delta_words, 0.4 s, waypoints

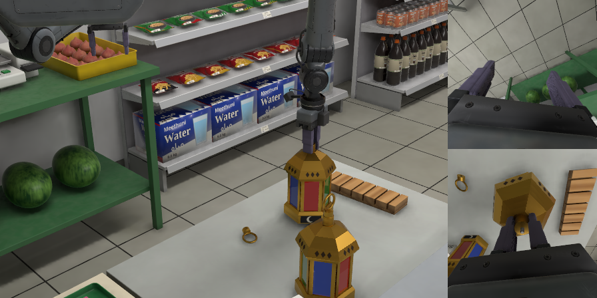R 230 771 1616, 0 100 -1, 60 0 80, 25. L -380 570 1946, 0 100 0, -100 0 -7, 94. Base. Camera 998, -1 43 90, 100 3 0

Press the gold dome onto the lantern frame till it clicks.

R right 1 down 8 open 31 L right 1 B500500500
